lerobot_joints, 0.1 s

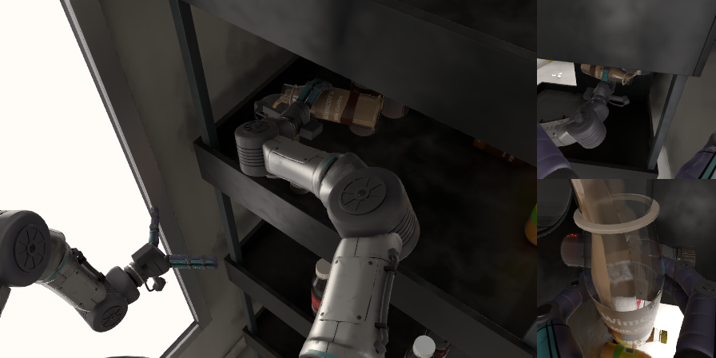R joints 96 30 66 73 24 76 -77, 544 -271 1163, 74 -62 -28, 24 -15 96, 43, tips 0 -28 96, 8 26 97, -8 26 97. L joints 99 -12 10 95 -37 82 -95, 397 -41 1056, 64 -77 0, 77 64 0, 83, tips 0 73 78, 8 -73 80, -8 -72 80. Torso joints 482. Camera -86 -173 1771, 62 0 -78, -9 -99 -7
{"right_j1.pos": 95.8, "right_j2.pos": 29.9, "right_j3.pos": 66.1, "right_j4.pos": 73.3, "right_j5.pos": 23.9, "right_j6.pos": 76.1, "right_j7.pos": -76.7, "right_grip.pos": 52, "right_thumb_x.pos": 0.0, "right_thumb_y.pos": -28.3, "right_thumb_z.pos": 95.6, "right_index_x.pos": 7.6, "right_index_y.pos": 26.4, "right_index_z.pos": 96.6, "right_middle_x.pos": -7.6, "right_middle_y.pos": 26.5, "right_middle_z.pos": 96.6, "left_j1.pos": 98.5, "left_j2.pos": -11.5, "left_j3.pos": 10.5, "left_j4.pos": 94.9, "left_j5.pos": -36.9, "left_j6.pos": 81.9, "left_j7.pos": -94.7, "left_grip.pos": 100, "left_thumb_x.pos": 0.0, "left_thumb_y.pos": 73.1, "left_thumb_z.pos": 78.5, "left_index_x.pos": 7.6, "left_index_y.pos": -72.9, "left_index_z.pos": 79.8, "left_middle_x.pos": -7.6, "left_middle_y.pos": -72.5, "left_middle_z.pos": 80.3, "t1.pos": 482.3}

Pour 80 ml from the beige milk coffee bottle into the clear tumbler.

{"right_j1.pos": 95.9, "right_j2.pos": 29.9, "right_j3.pos": 66.1, "right_j4.pos": 73.3, "right_j5.pos": 24.0, "right_j6.pos": 76.2, "right_j7.pos": -76.7, "right_grip.pos": 34, "right_thumb_x.pos": 0.0, "right_thumb_y.pos": 11.3, "right_thumb_z.pos": 74.8, "right_index_x.pos": 7.6, "right_index_y.pos": -8.6, "right_index_z.pos": 81.7, "right_middle_x.pos": -7.6, "right_middle_y.pos": -8.5, "right_middle_z.pos": 82.2, "left_j1.pos": 98.5, "left_j2.pos": -11.5, "left_j3.pos": 10.5, "left_j4.pos": 94.9, "left_j5.pos": -36.9, "left_j6.pos": 81.9, "left_j7.pos": -94.7, "left_grip.pos": 100, "left_thumb_x.pos": 0.0, "left_thumb_y.pos": 73.1, "left_thumb_z.pos": 79.2, "left_index_x.pos": 7.6, "left_index_y.pos": -72.7, "left_index_z.pos": 80.0, "left_middle_x.pos": -7.6, "left_middle_y.pos": -73.1, "left_middle_z.pos": 79.6, "t1.pos": 482.3}
